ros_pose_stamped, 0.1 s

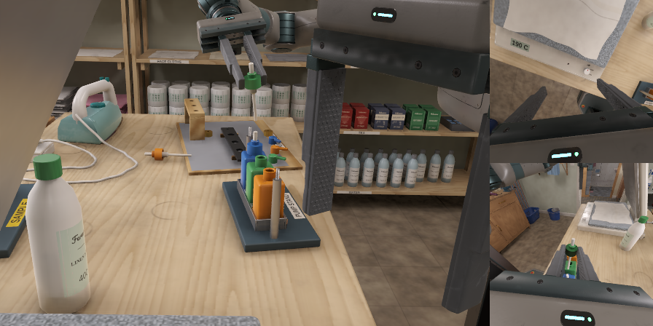R 526 46 1112, -28 83 -48, 96 23 -16, 29. L 443 598 1110, 0 0 -100, 50 -86 0, 128. Base. Camera 545 895 1278, -1 -93 -36, -100 0 3
right_pose: {position: {x: 0.5263, y: 0.0458, z: 1.1117}, orientation: {x: -0.565, y: -0.649, z: -0.258, w: 0.439}}
right_gripper: {position: 0.0290}
left_pose: {position: {x: 0.4433, y: 0.5985, z: 1.1099}, orientation: {x: 0.965, y: 0.261, z: 0.000, w: 0.000}}
left_gripper: {position: 0.1280}
base: {forward: 0.0000, left: 0.0000, turn_left: 0.000}

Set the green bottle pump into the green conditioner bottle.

right_pose: {position: {x: 0.5063, y: 0.0786, z: 1.0902}, orientation: {x: -0.498, y: -0.651, z: -0.342, w: 0.459}}
right_gripper: {position: 0.0231}
left_pose: {position: {x: 0.4433, y: 0.5985, z: 1.1097}, orientation: {x: 0.965, y: 0.261, z: 0.000, w: 0.000}}
